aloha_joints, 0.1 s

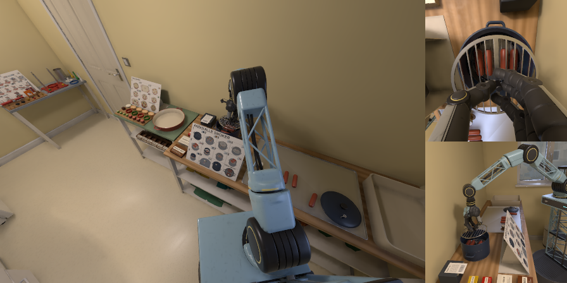R joints -2 53 -13 70 12 59 30, 888 -73 206, -2 0 -100, 74 -68 -1, 8, tips 0 -12 175, 30 3 176, 0 20 179, -30 0 175. Torso joints 603. Base. Camera 19 193 933, 66 -9 -74, -13 -99 0
[-0.038, 0.927, -0.229, 1.217, 0.209, 1.034, 0.531, 0.05, 0.000, -0.012, 0.175, 0.030, 0.003, 0.176, 0.000, 0.020, 0.179, -0.030, 0.000, 0.175, 0.603, 0.000, 0.000, 0.000]

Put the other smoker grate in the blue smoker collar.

[-0.060, 0.954, -0.226, 1.161, 0.211, 1.058, 0.564, 0.00, 0.000, -0.004, 0.172, 0.030, 0.003, 0.176, 0.000, 0.005, 0.173, -0.030, 0.000, 0.175, 0.603, 0.000, 0.000, 0.000]
